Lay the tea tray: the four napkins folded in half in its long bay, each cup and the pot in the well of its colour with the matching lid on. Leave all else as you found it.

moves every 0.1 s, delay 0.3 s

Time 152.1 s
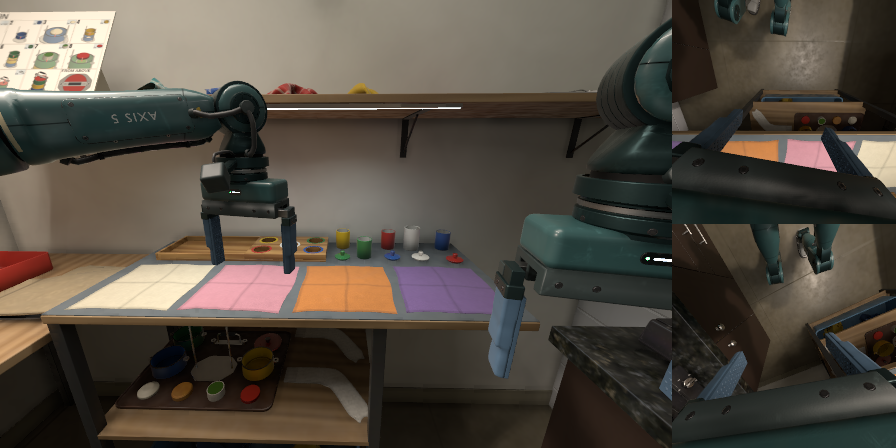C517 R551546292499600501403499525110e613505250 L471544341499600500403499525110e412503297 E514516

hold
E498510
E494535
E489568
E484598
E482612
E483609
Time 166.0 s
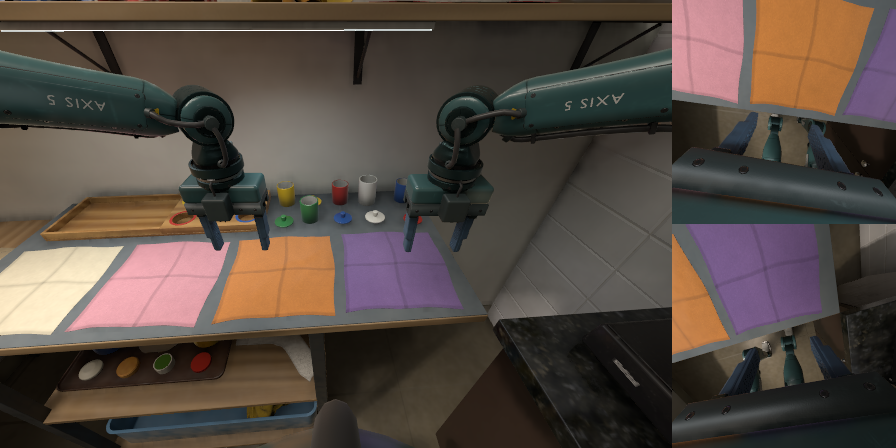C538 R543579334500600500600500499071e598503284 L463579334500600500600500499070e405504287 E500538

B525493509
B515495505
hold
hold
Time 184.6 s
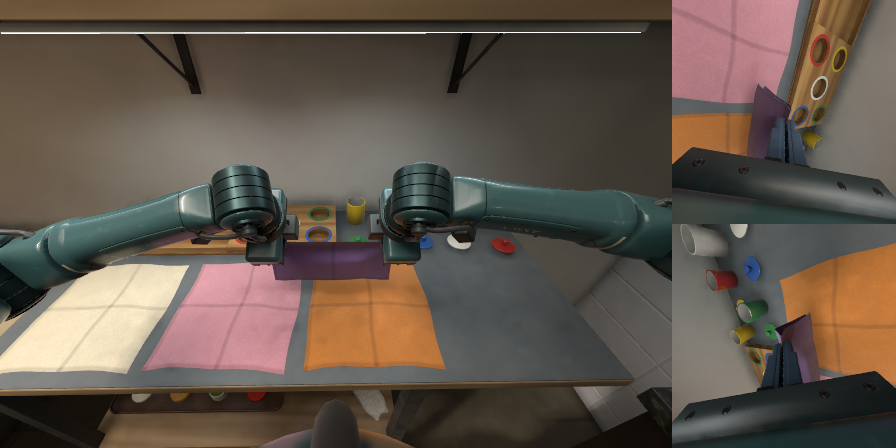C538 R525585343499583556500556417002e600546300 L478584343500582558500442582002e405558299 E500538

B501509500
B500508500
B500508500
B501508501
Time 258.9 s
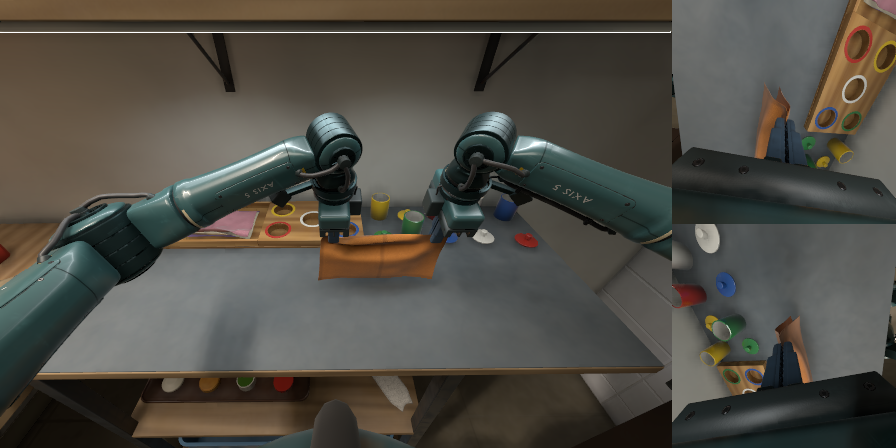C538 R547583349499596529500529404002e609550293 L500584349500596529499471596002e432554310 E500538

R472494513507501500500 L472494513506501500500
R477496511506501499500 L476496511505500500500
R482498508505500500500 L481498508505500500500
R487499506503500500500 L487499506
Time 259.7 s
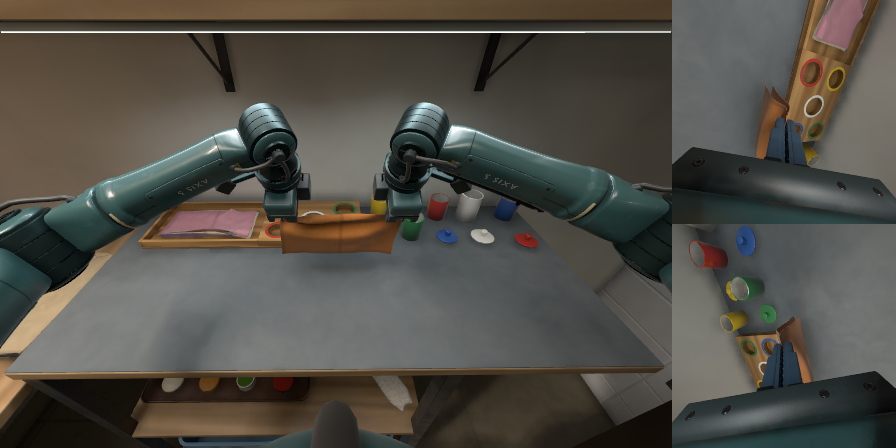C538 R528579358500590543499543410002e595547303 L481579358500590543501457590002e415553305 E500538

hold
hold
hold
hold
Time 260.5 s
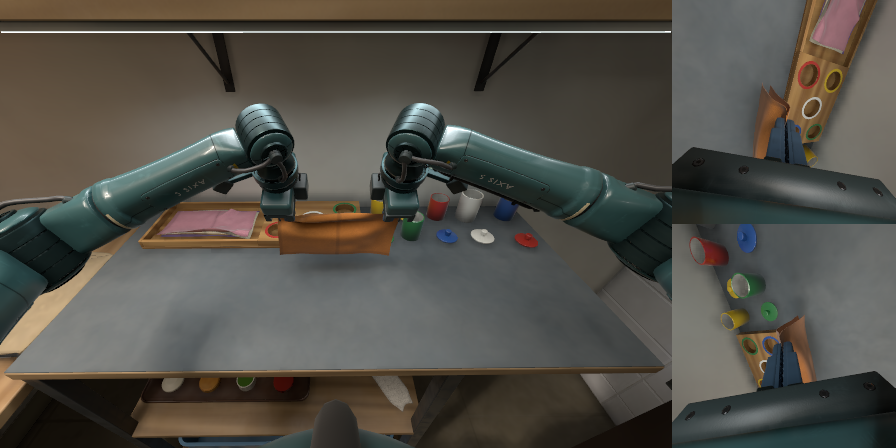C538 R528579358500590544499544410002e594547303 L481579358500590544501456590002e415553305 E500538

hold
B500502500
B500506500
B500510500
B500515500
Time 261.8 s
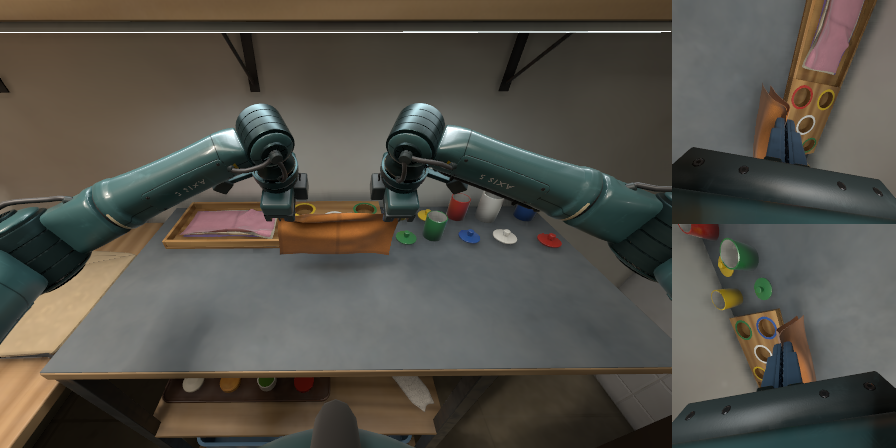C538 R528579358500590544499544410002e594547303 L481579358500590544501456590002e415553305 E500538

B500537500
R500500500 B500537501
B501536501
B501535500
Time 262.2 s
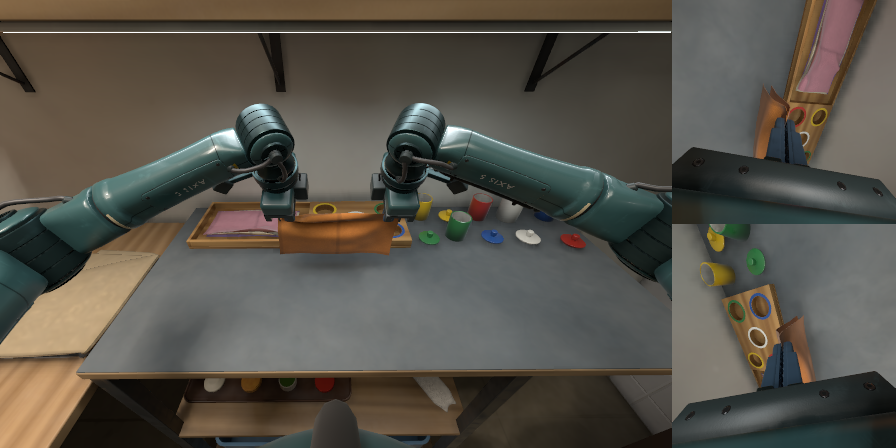C538 R528579358500590544499544410002e597547303 L481579358500590544501456590002e417553305 E500538

B500534500
B500532501
B500530501
B500527500
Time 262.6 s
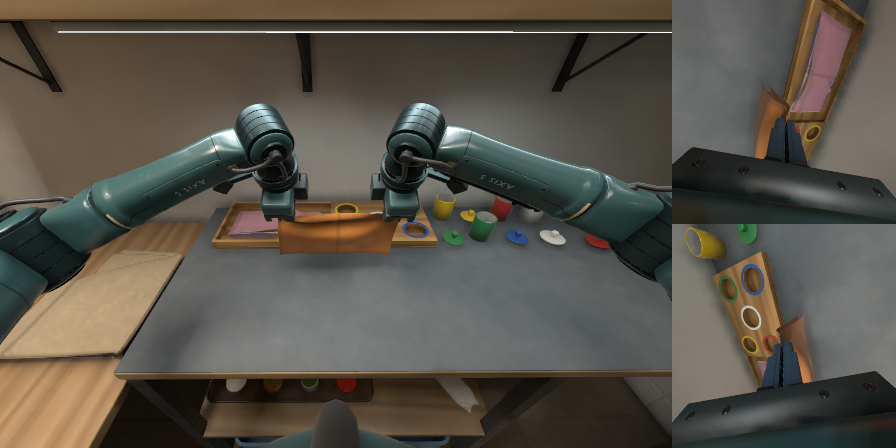C538 R528579358500590544499544410002e595547303 L481579358500590544501456590002e415553305 E500538

B500524500
B500520500
B500516500
B500512500
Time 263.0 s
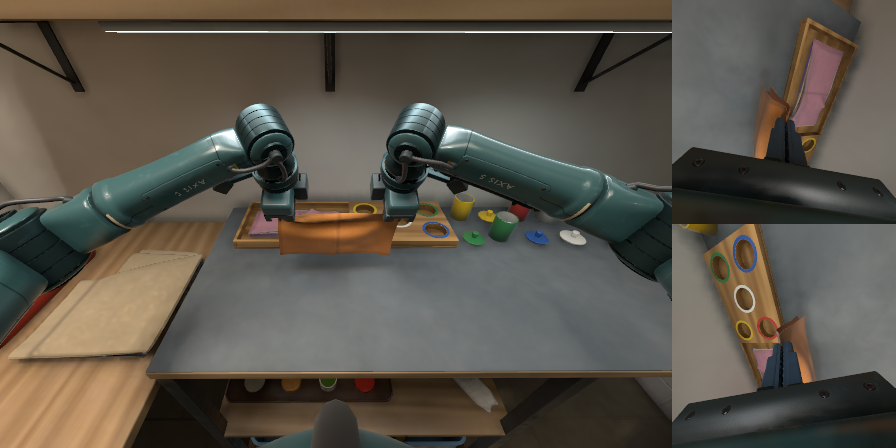C538 R528579358500590544499544410002e595547303 L481579358500590544501456590002e415553305 E500538

B500508501
hold
hold
hold
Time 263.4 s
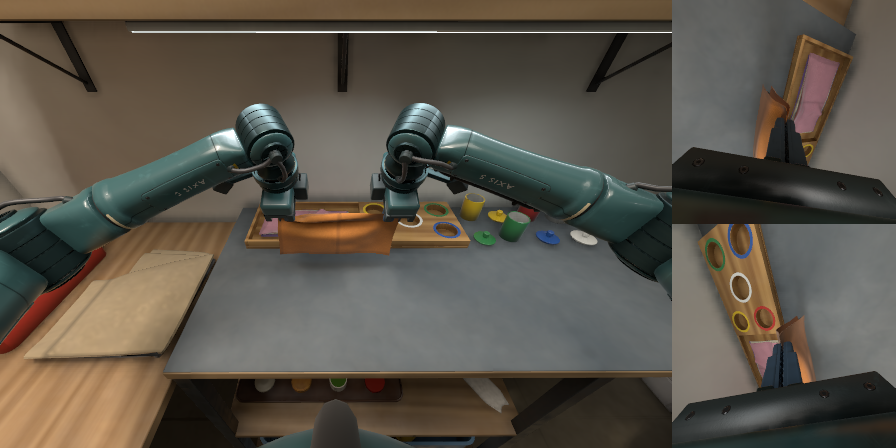C538 R528579358500590544499544410002e595547303 L481579358500590544501456590002e415553305 E500538

hold
hold
hold
hold
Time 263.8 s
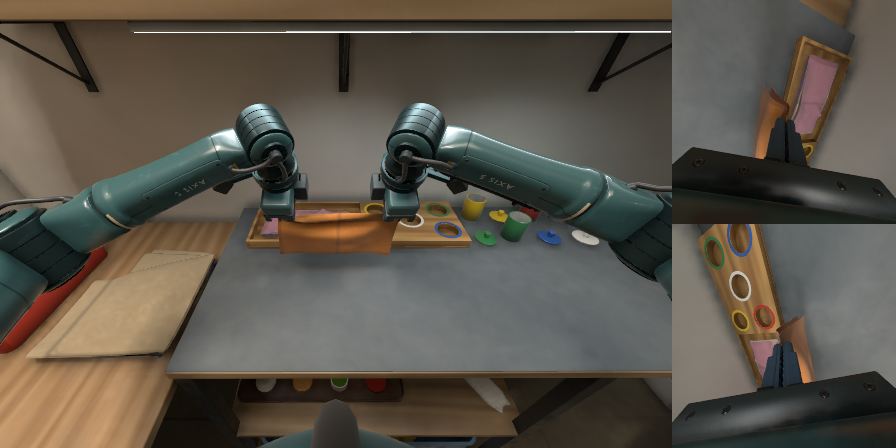C538 R528579358500590544499544410002e595547303 L481579358500590544501456590002e415553305 E500538

R496500505502500500500 L496500505502500500500
R491500512504500500500 L491500511504500500500
R487500518506500500500 L486500518506500500500
R484499523507500500500 L483500523507500500500
R483499526508500500500 L482500525508500501500
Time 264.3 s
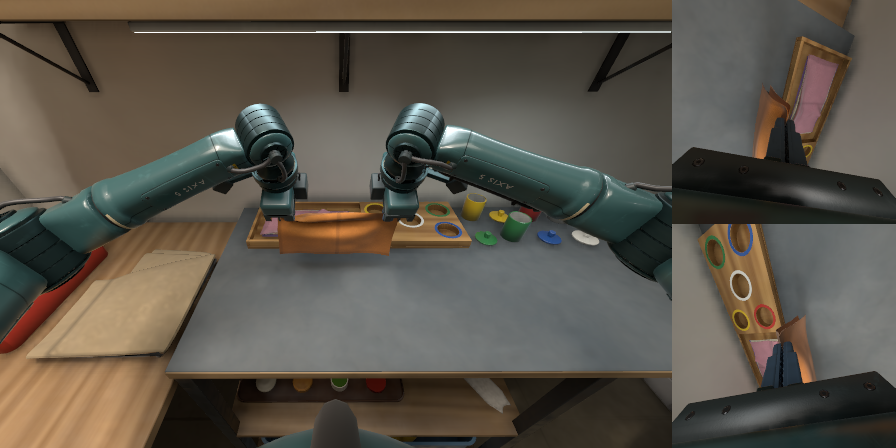C538 R527579360500589545499545411002e593548304 L480579360500589545501455589002e413554305 E500538

R484499527508500499500 L483499526508500501500
R486500527508500499500 L484499527508500500500
R487500528509500500500 L485500527508500500500
R488500529508500500500 L487500527508500500500
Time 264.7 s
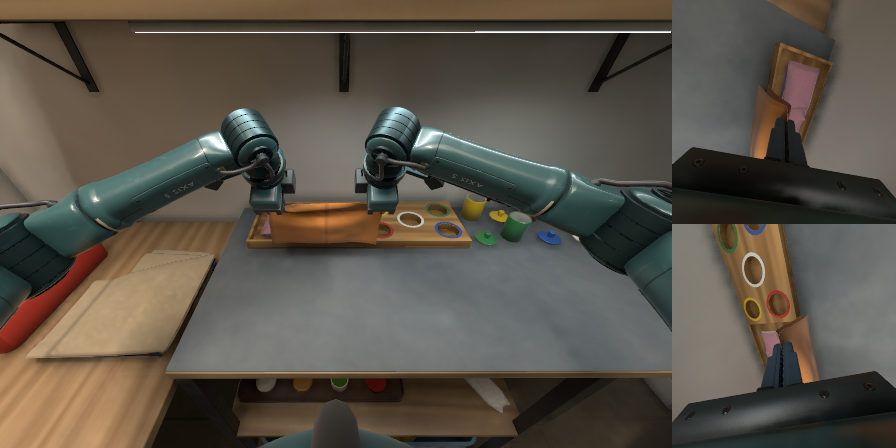C538 R520579370500584554499554416002e585548307 L473579370500584555501445584002e410554303 E500538

R489500529508500500500 L488500528508500500500
R491501529508499500500 L489501529507500500500
R493502530507499500500 L491502529507500500500
R494503530507500500500 L493503529507499500500
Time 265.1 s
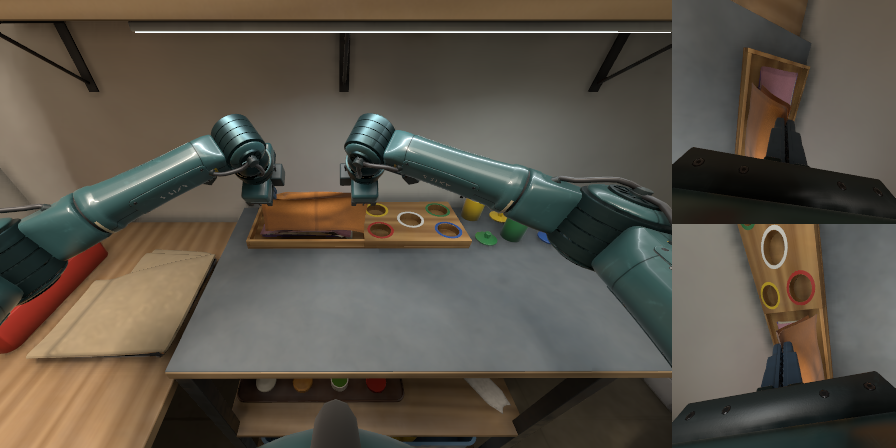C538 R514579382501577563499563423002e577548309 L467579382500577564501436577002e409555302 E500538

R494504530507500500500 L493504529507499501500
R495505529506500500500 L493505529506500501500
R496506529506500500500 L494506529506500500500
R497507529506501500500 L495507529506500500500
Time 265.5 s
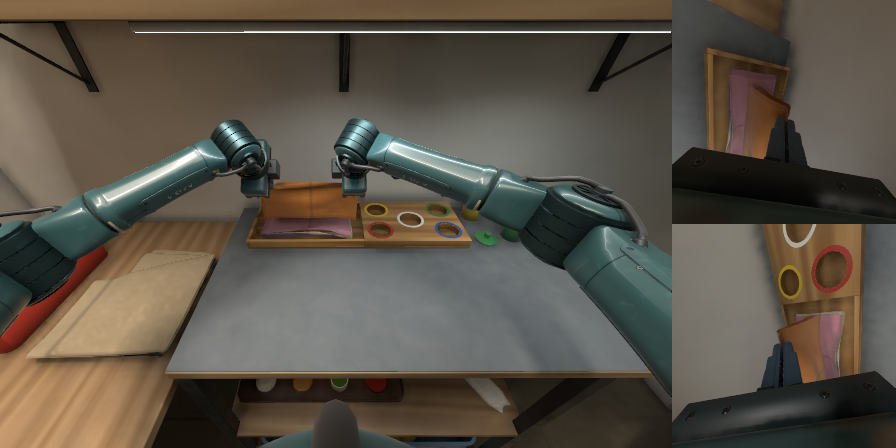C538 R511580394500571570500570429002e571549310 L464580394500571570500430571002e411556303 E500538

R498507528506501499500 L496507527505500500500e514500506
R499506524505500500500 L497507523504500500500e513499505
R501505519503500500500 L498505519504500500500
R502504514502500500500 L499504514503499500500
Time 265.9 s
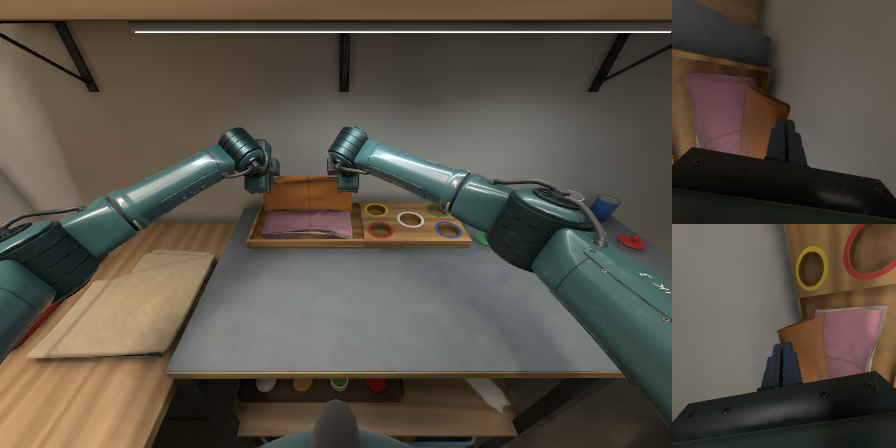C538 R508583408500564577499577436002e558551311 L462583408500564577501423564002e418558306 E500538

R501503510502500500500 L499503509502499500500
R502502506 L500501504
hold
R502500500
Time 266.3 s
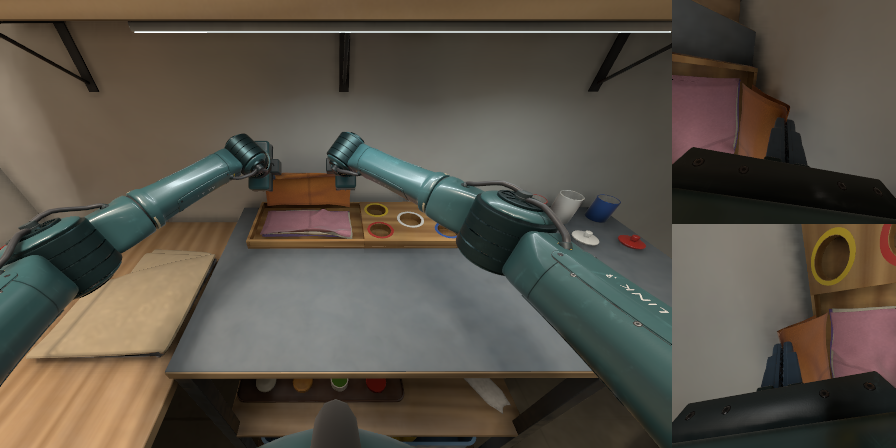C538 R507585416500561580500580439002e551551310 L461585416501560580500420560002e422558307 E500538

L499500500
hold
hold
hold
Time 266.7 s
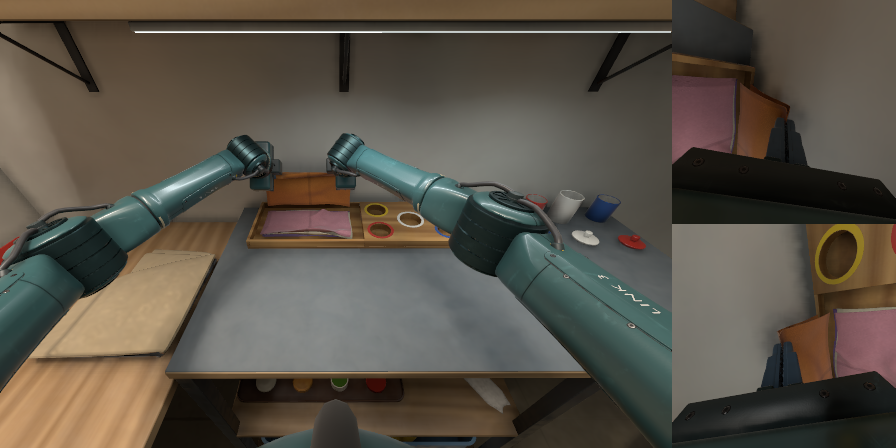C538 R507585417500560580500580440002e550551310 L461585417501560580500420560002e423558307 E500538

hold
hold
hold
hold
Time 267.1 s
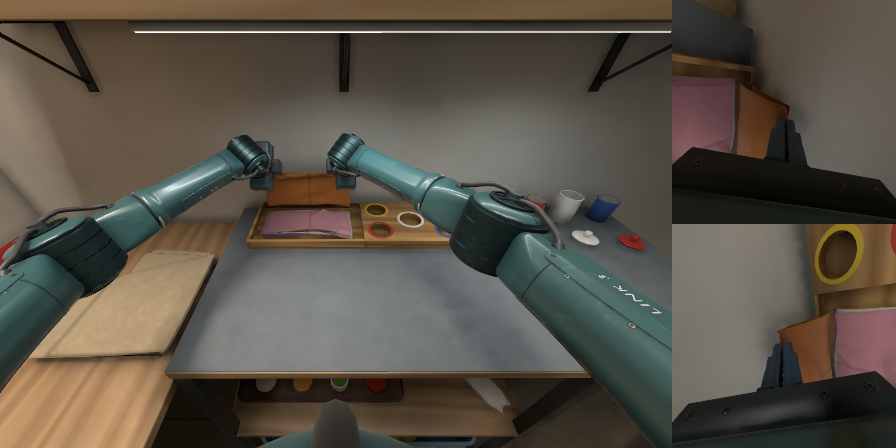C538 R507585417500560580500580440002e550551310 L461585417501560580500420560002e423558307 E500538

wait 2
R502503498 L499503498
R502506496499501499500 L499506496
R502509494 L498509494499500501500
R502511492498501500500 L498512492498500501500
R502513491498500500500 L498513491497499500500
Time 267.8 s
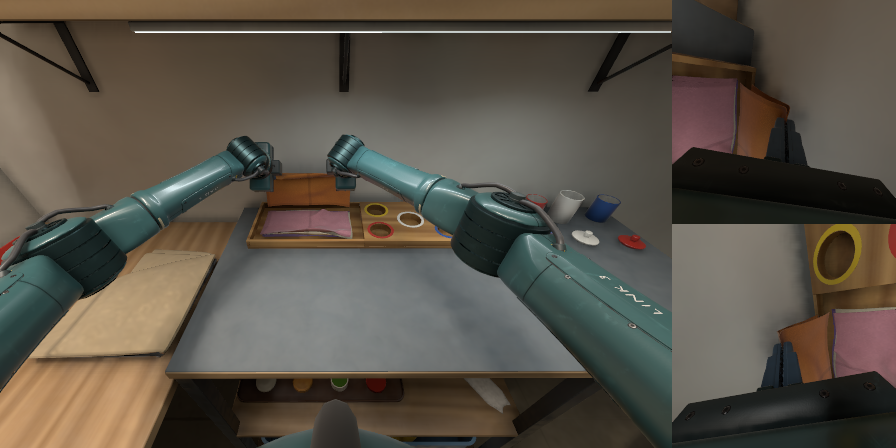C538 R507586416500560580500580440002e551552311 L461586416501560580500420560002e422558307 E500538

R502513490498500500500 L498513490
R503513490498501500500 L498513490498500500500
R502512490497501500500 L498513490497500500500
R502513489497501499500 L498512489497499500500
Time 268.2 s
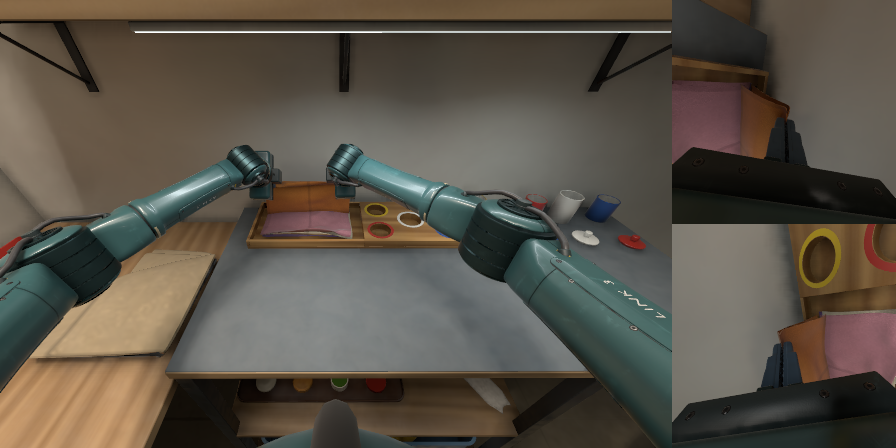C538 R507591412500563578500578437002e555555310 L461591412500562578500422562002e419561305 E500538

R502513489497501499500 L498512488497499500500
R502512489497500500500 L498512488496500501500
R502511489496500500500e508501500 L498511489496500501500
R502511488496501500500 L498512488497499500500
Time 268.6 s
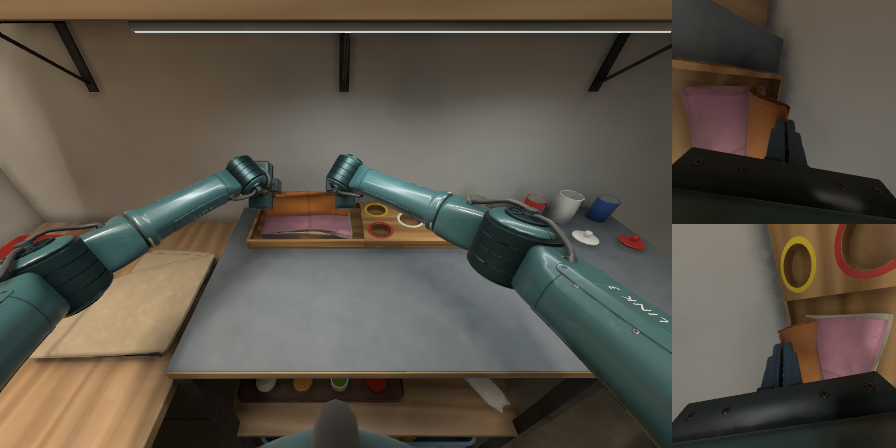C538 R507596408500565576500576435002e558557310 L461596408501565576500424565002e417563304 E500538

R502511488497501499500 L498512488497499500500
R502512488497501499500 L498511488497499500500
R502511489497501500500 L499511488497500500500
R502511488497501500500 L499511488497500501500
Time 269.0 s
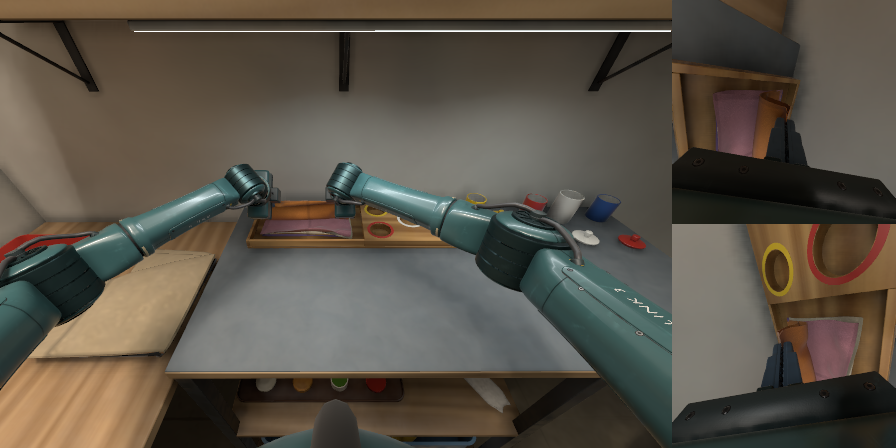C538 R507601402500569572500572431002e561558310 L460601402500569572500428569002e414566302 E500538

R502511488 L498511487497499501500e494501496
R502511488498500499500 L498511487497499500500e493500496
R502510488497500499500 L499510488
R502509489497501500500 L499509490498500500500
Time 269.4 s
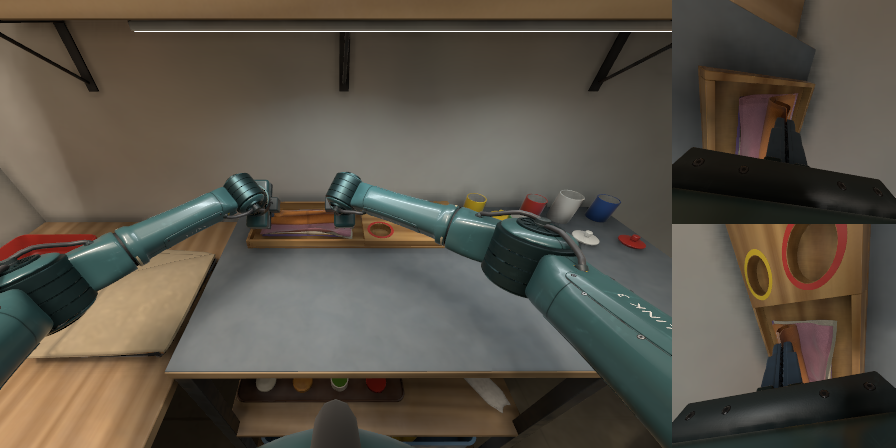C538 R507606397500572570499570428002e564561309 L460606397500572570500430572002e412567300 E500538

R502507492498501500500 L499507491
R502505494 L499505493498500501500
R502504496 L498504495
R502502498
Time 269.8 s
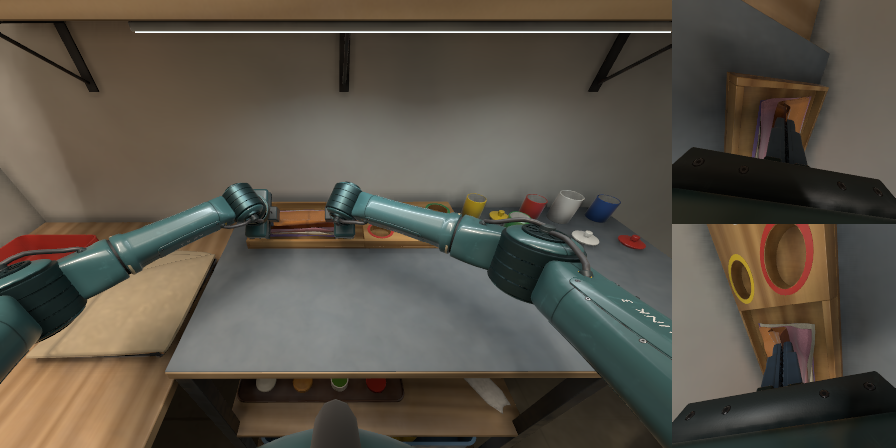C538 R507610392500574567499567426002e566563309 L460610393501573568500432573002e409568298 E500538

L499501499500499500500
hold
hold
R502501498 L499500499
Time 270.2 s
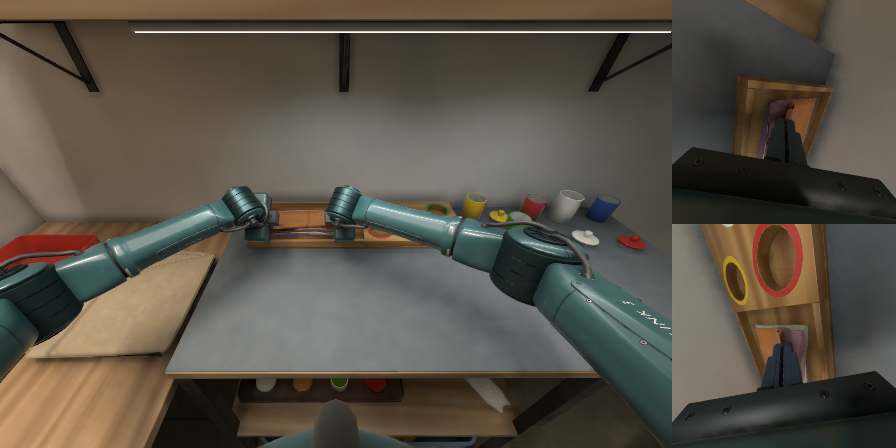C538 R507611391500574567500567426002e566563308 L460611391500574567500433574002e409569298 E500538

R502500497 L498500497
R501500496 L498500496
R501500496 L499500496
hold
R502501499
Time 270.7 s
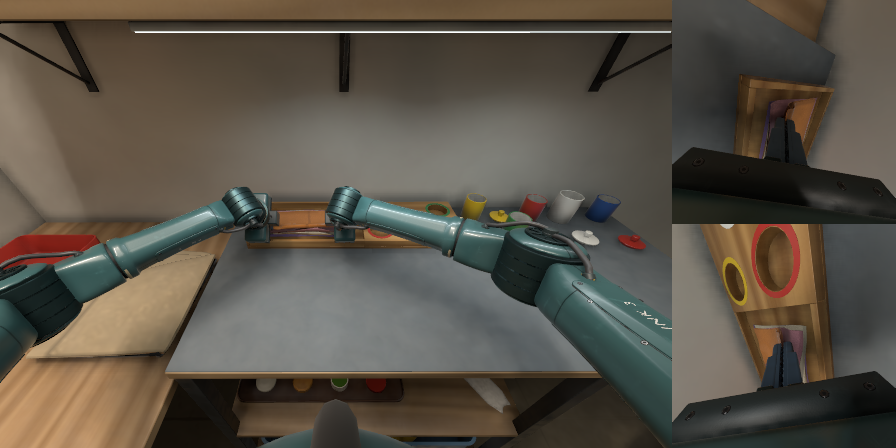C538 R507611390500574567500567426002e567563308 L460611391500574567500433574002e408569298 E500538

hold
hold
R502500500499500500512 L499500499499500500512
hold
L500500500
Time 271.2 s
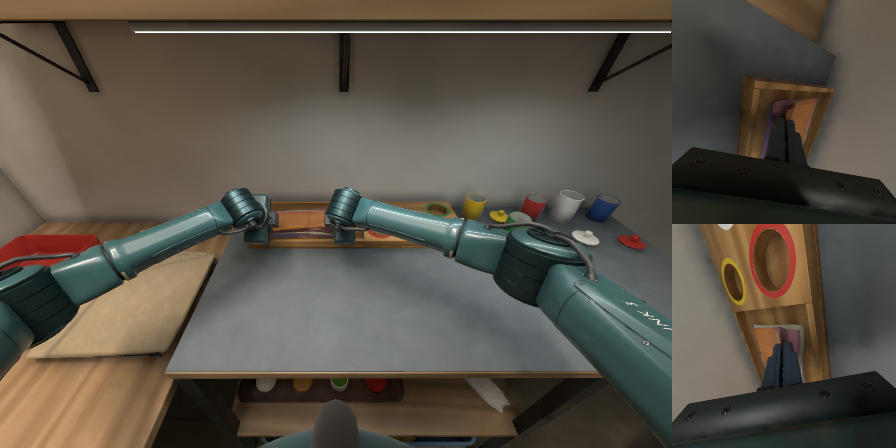C538 R507611389500574567500567426002e568563308 L460611390500574567500433574002e408569297 E500538

hold
hold
hold
hold
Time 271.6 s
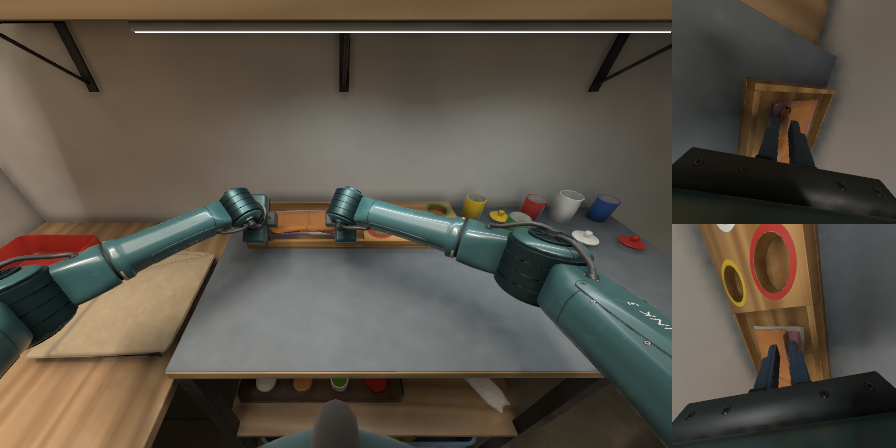C538 R507611389500575567500567425014e568563308 L459611390500575566500434575014e408569297 E500538

R499495494 L501494494
R498489488 L501488487
R499482481498500500500 L501481480499500500500
R499478474495500500500 L501477475496500500500
R500477471492501500500 L502477471492500500500
R500478469490500500500 L502479469489500500500
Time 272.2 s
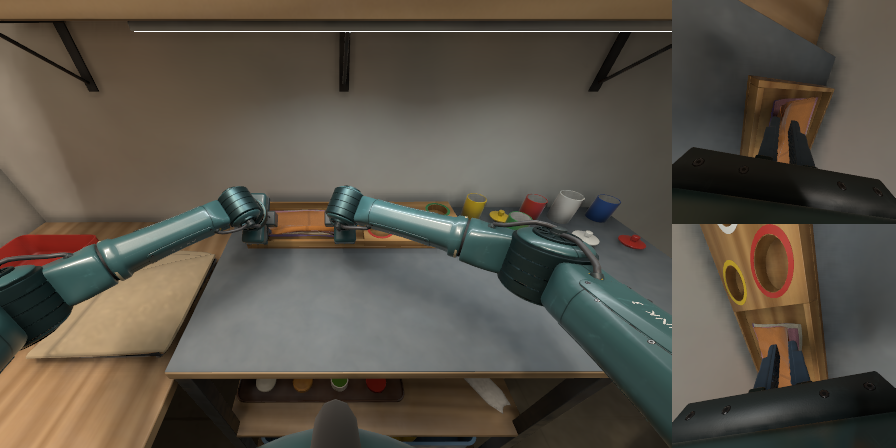C538 R507607385500575566500566425014e571562308 L460607386500575566500434575014e404567296 E500538

R503481469492499499500e510487501 L500483467488500500500
R507484470496499497505 L499487464488500500503
R513486470499497494500 L497489462488501501500e489489495
R518487470500494492509 L496490463488503501506e489487495
